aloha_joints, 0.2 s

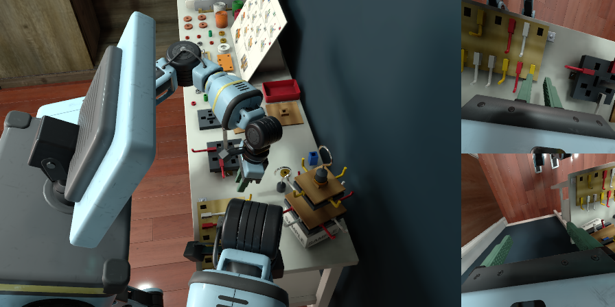R joints 154 44 -95 112 -55 100 -110, 388 -189 1181, 0 0 -100, 0 100 0, 110. L joints 122 46 -104 107 107 -90 59, 424 224 937, -29 0 -96, 0 100 0, 23. Torso joints 425. Base. Camera 342 -451 1837, 6 66 -75, 99 -13 -3
[2.131, 0.804, -1.808, 1.870, 1.872, -1.565, 1.028, 0.21, 2.685, 0.768, -1.663, 1.956, -0.968, 1.741, -1.924, 1.00, 0.425, 0.000, 0.000, 0.000]

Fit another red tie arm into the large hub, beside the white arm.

[2.111, 0.709, -1.806, 1.871, 1.875, -1.520, 1.113, 0.21, 2.685, 0.767, -1.663, 1.956, -0.968, 1.740, -1.923, 1.00, 0.426, 0.000, 0.000, 0.000]
